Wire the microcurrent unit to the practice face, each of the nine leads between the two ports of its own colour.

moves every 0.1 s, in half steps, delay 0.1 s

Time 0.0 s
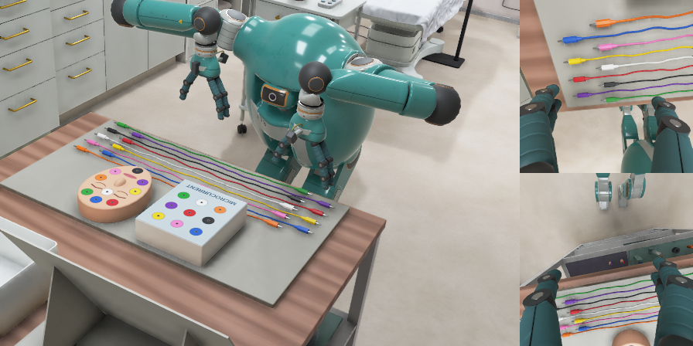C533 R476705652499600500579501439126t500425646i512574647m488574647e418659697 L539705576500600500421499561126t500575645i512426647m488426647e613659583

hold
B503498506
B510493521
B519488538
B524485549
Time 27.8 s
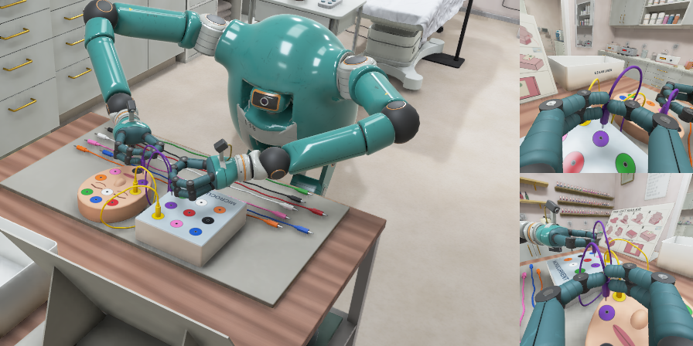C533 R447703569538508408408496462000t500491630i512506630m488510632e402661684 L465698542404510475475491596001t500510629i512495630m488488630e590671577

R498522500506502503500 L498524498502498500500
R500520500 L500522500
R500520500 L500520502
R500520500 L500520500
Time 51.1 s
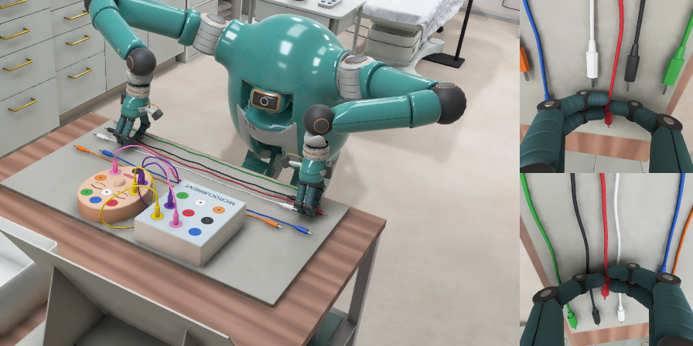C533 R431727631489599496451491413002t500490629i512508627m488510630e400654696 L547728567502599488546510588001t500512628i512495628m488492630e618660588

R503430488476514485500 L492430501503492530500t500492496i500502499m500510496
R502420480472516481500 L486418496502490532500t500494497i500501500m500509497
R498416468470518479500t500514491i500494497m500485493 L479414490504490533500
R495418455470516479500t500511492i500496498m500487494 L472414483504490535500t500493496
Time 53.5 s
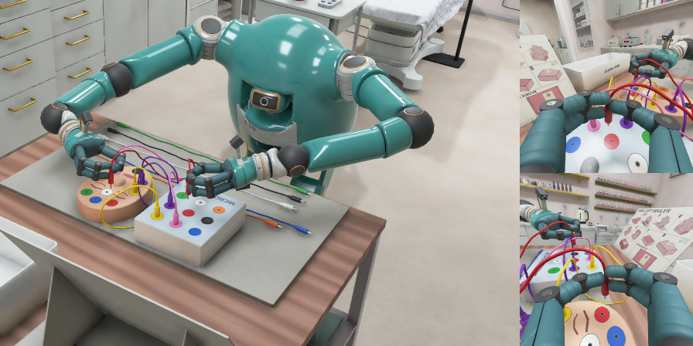C533 R435701547571510430432485428001t500490631i512507629m488509632e418697658 L475696536405512472474512596000t500511630i512497629m488492632e600674578

R502512498i500499499 L500512500499498508500
Li500503498
Lt500492495i500502499m500511495
hold
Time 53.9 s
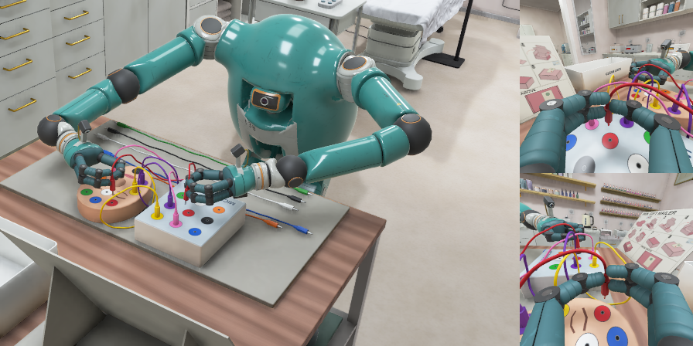C533 R435702547573508432433484427002t500489631i512508629m488509632e421698656 L475697536405508471472512595000t500512630i512496629m488492632e600677578

hold
hold
R498510502504500502500 L500508500505498492500
R496518502508500503500 L502516500508498487500
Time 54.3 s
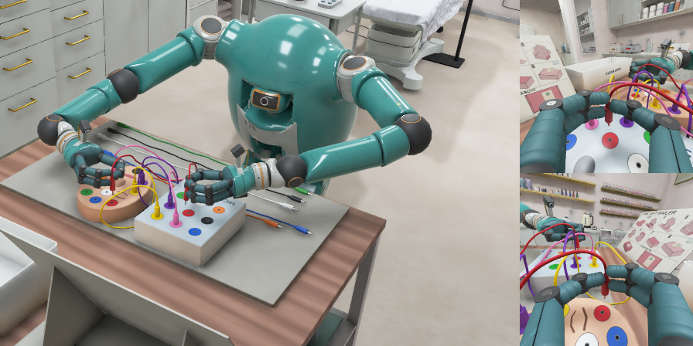C533 R435703547573509432433485427002t500489631i512508629m488509632e421698656 L475699536405511471472511595001t500512631i512496630m488493633e599674578

R496522502510500503500 L502518500508500483500t500490494i500503498
R498522500509500505500 L502522498508500483500t500491494i500502498
R498520500 L500518498
R500518500 L500518500502500496500
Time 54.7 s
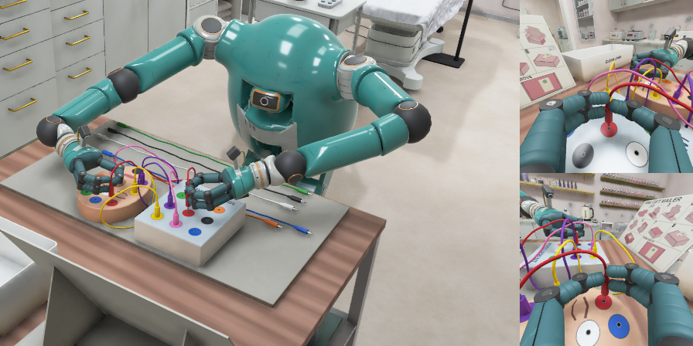C533 R434707547572515432434487426002t500489631i512508629m488509632e421697655 L476702536407521471473509596001t500512631i512496629m488493633e597669578

R500518500 L500518500
R500516500 L500514500
R500516500502500500500t500510493i500497498m500489494 L500514500i500503498
Rt500511492i500496498m500488494 Lt500489493i500504497m500513493
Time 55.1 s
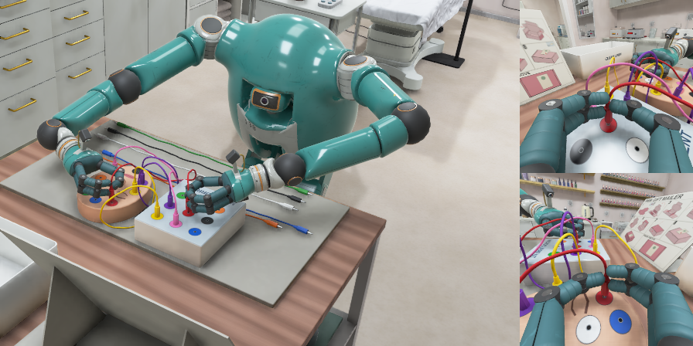C533 R434709547572514432434487426002t500489631i512508629m488509632e422698655 L476705536407522471473509596001t500512631i512496629m488492633e597670578

Rt500513491i500495497m500486493 Lt500488492i500505497
Rt500514490i500494497m500485492 Lt500486491i500506496m500515492
Rt500515489i500493496m500484491 Lt500485490i500507496m500516491
Rt500516488 Lt500484489i500508495m500517490
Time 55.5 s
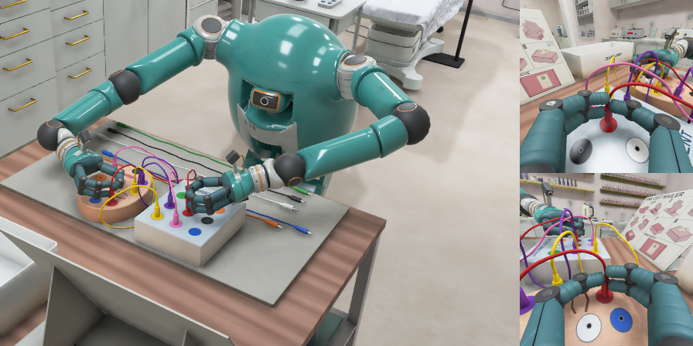C533 R434710547572515433434487426001t500490631i512507628m488509632e422698655 L476705536407522472473509596000t500512631i512496629m488492632e597670578

hold
R498510498 L498514498
R498516498 L498520498
R500524498 L500528498
